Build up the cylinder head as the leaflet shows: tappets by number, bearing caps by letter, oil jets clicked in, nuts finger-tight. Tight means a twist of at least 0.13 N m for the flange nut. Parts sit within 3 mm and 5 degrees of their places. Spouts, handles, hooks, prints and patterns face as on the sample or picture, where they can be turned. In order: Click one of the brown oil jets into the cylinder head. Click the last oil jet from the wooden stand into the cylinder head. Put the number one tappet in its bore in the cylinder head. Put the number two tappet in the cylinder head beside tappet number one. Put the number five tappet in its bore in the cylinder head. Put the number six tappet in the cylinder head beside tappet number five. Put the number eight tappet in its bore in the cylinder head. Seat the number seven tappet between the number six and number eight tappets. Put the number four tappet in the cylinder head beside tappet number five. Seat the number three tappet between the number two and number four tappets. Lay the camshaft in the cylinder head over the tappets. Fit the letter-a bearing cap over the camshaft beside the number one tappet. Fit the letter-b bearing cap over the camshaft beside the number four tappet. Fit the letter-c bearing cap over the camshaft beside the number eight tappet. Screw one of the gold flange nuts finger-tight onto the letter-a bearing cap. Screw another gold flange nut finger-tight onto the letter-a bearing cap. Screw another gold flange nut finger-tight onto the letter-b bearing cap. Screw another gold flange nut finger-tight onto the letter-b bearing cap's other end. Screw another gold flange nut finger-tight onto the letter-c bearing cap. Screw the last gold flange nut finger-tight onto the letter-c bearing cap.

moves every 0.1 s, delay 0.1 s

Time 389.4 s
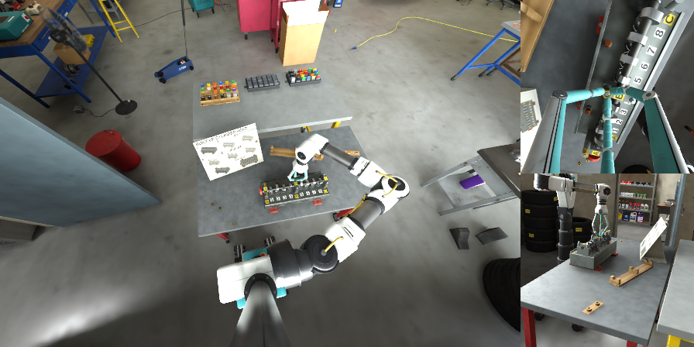C563 R554738366500600500487500401012t500487698i510506699m490507699e624656313

R499499500501575500500e502498498
R499499499501575500500
R499499500500575501500
R499499500500576501500
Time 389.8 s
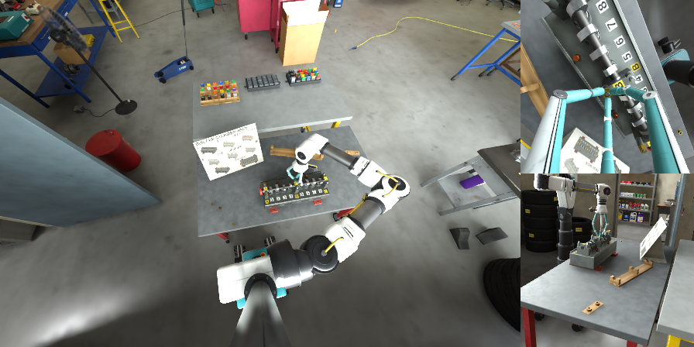C563 R554738366501600500417501444012t500487698i510506699m490507699e624655313

R499499500500576500500
R499499499500572500500
R499499499500551500500
R500499499501528500500
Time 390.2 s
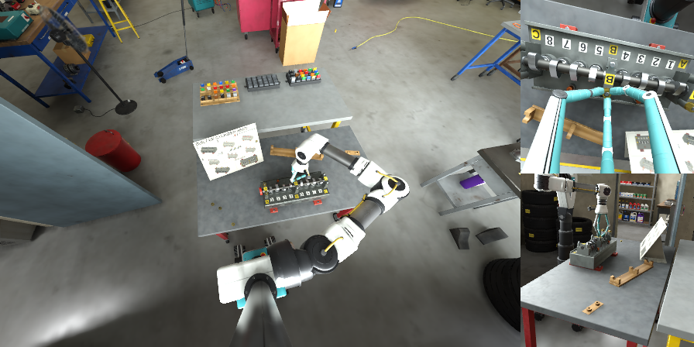C563 R554738366500600500403500524012t500487698i510506699m490506699e624656313

hold
hold
R500499499500501500500
hold
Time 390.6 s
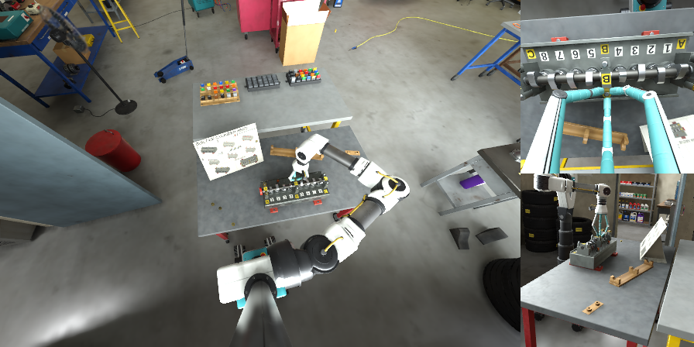C563 R554738366500600501408500539012t500487698i510506699m490506699e625656312

Rt500506498i490496496m509494496
R499499499500499500500t500499500i500500501m500500501
R499499499500496500500i501500500m499500500
R499499499500492500500t500498500i501501500m498500500
R499499499500479499500t500498500i501501499m498501499e501498499
R499499499500458499500t500498500
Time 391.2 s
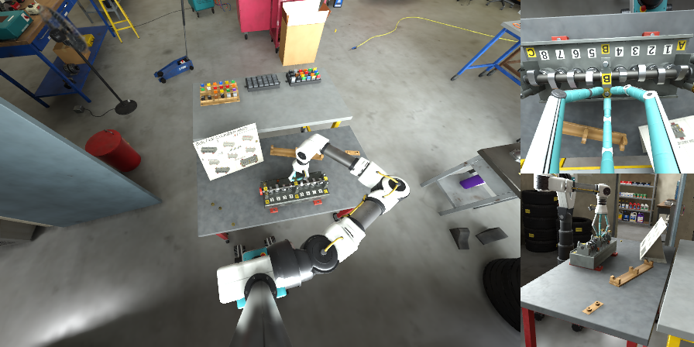C563 R554738366500600500407500536016t500485698i512507700m488507699e625657312

R499499499500440499500t500499500i501501500
R499499498500429500500t500501500i501500500
R499498498500425500500e502497498
R499498499500424500500
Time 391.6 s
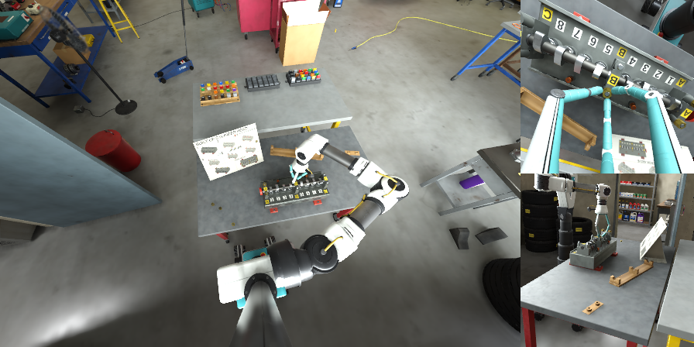C563 R554739366500600500402500480019t500483698i513509699m487508699e625657313

R499498499500424499500i502501500m498501500
R499498499500424499500t500498500
R499498499500423500500t500498501m498501501
R499499499500423500500t500498501
